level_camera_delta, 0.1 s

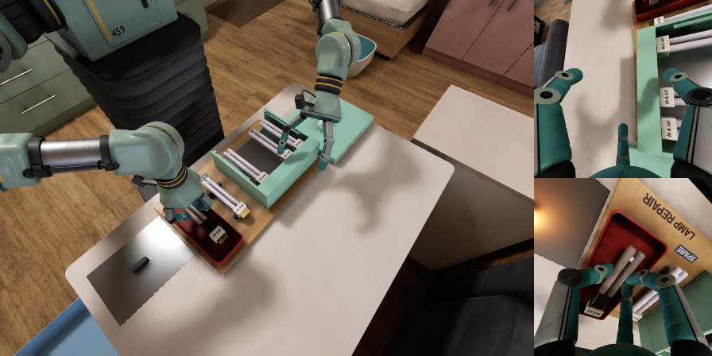R -185 562 252, 2 100 -1, 63 0 78, 16, tips 0 -23 145, 4 11 140, -6 11 140. L 98 489 358, -23 71 -67, -95 0 32, 123, tips 0 70 147, 60 -35 147, -60 -35 147. Base. Camera 610, -1 86 52, 100 1 0

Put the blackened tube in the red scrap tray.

R500515500500500500512t500534479i476479475m525479475 L500500500500500500501t500500500i500500501m500500500 B500500500
